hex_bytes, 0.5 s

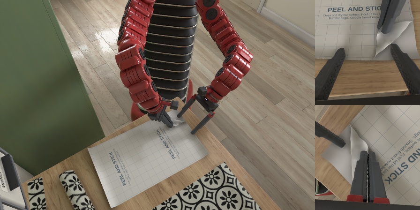R 52 778 449, 41 91 0, -36 17 -92, 2. L 119 770 449, -59 72 -38, -55 -1 84, 80. Camera 1595, 0 82 57, 100 0 0

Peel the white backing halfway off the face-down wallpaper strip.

80E8317BE7FF800802FFF77880489A8067FA7F8000
